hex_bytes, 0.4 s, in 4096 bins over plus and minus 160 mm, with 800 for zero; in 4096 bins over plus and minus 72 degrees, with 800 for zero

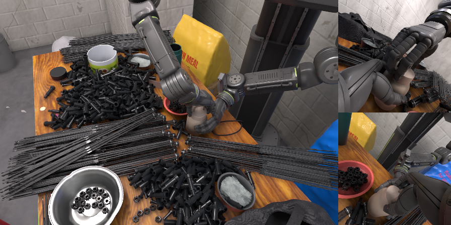R 99 609 522, 0 100 0, 85 0 53, 46, tips 14 11 105, 17 69 105, 3 71 105, -11 66 102, -23 71 92. L 95 652 519, -93 34 -12, -13 0 99, 59, tips 13 -5 104, 18 -75 105, 4 -77 106, -10 -78 102, -22 -75 91. Camera 703, 1 76 64, 100 -1 0

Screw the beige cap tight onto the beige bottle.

7F482C80A801802B5F9D080380E7F78007E47F28077DB7F58057C37EE80080080080080080080080080073E800800800800800800800800800800800800800800800
